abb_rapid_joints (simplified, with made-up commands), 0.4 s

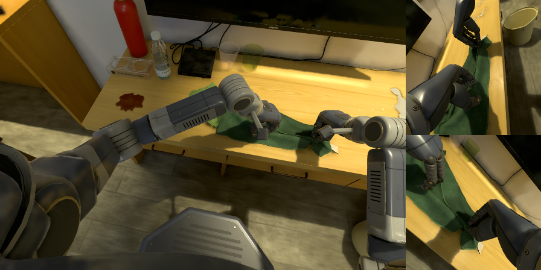R joints 70 30 -66 103 34 -76 -7, 487 -278 540, 0 0 -100, 98 21 0, 0, tips 15 35 124, 21 50 125, 2 47 124, -13 47 122, -28 49 109. L joints 8 47 -66 83 43 -65 0, 468 -105 539, 0 0 -100, -50 87 0, 30, tips 15 -24 124, 21 -69 125, 4 -69 125, -13 -70 122, -28 -72 109. Torso joints 259. Camera 98 12 1104, 49 10 -87, 20 -98 0
T_ROB_R: MoveAbsJ [70.3,29.6,-66.0,103.1,33.5,-76.1,-6.7], v10, fine, tool0;
T_ROB_R: g_MoveTo 0.0;
T_ROB_R: Set_thumb [15.3,34.7,123.9];
T_ROB_R: Set_index [21.1,49.9,125.5];
T_ROB_R: Set_middle [2.4,46.8,124.4];
T_ROB_R: Set_ring [-12.5,46.7,121.6];
T_ROB_R: Set_little [-28.1,49.0,109.1];
T_ROB_L: MoveAbsJ [8.4,46.9,-65.9,83.3,43.0,-65.3,-0.1], v10, fine, tool0;
T_ROB_L: g_MoveTo 30.1;
T_ROB_L: Set_thumb [14.8,-24.3,124.2];
T_ROB_L: Set_index [21.0,-69.4,125.3];
T_ROB_L: Set_middle [4.1,-69.4,125.2];
T_ROB_L: Set_ring [-12.8,-70.4,121.8];
T_ROB_L: Set_little [-28.0,-72.1,109.3];
Set_torso [259.3];

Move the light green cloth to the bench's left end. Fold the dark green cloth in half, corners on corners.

T_ROB_R: MoveAbsJ [69.2,30.8,-65.2,103.0,34.2,-76.7,-6.1], v20, fine, tool0;
T_ROB_R: Set_thumb [19.3,67.6,108.8];
T_ROB_R: Set_index [18.8,29.3,115.6];
T_ROB_R: Set_middle [5.4,38.8,120.4];
T_ROB_R: Set_ring [-12.5,47.3,121.6];
T_ROB_R: Set_little [-28.0,49.0,109.1];
T_ROB_L: MoveAbsJ [8.4,46.6,-66.0,83.0,42.9,-64.9,-0.3], v10, fine, tool0;
T_ROB_L: Set_thumb [15.0,-24.6,124.3];
T_ROB_L: Set_index [20.9,-69.1,125.3];
T_ROB_L: Set_middle [4.1,-69.6,125.1];
T_ROB_L: Set_ring [-12.7,-70.5,121.8];
T_ROB_L: Set_little [-27.9,-71.5,109.4];
